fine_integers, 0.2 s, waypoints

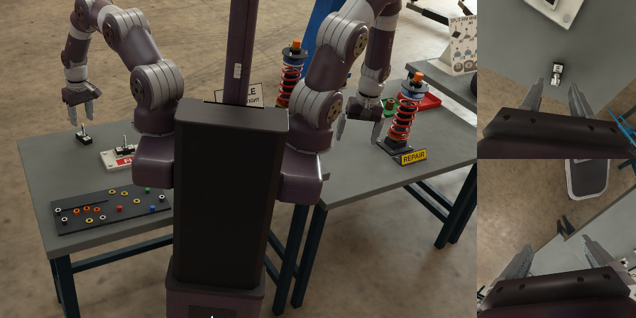R 270 -365 229, 0 0 -100, 0 100 0, 94. L 405 516 91, 0 0 -100, -76 65 0, 49. Base. Camera -939 -15 1013, 80 -1 -60, 6 -99 9
26951,-36509,22890,2,-31395,8,9400,40501,51627,9105,13159,-28497,32,4876,0,0,0

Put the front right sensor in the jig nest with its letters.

26940,-36495,22896,1,-31405,-1,9400,40548,51643,8858,13130,-28512,39,4876,18,-16,-11
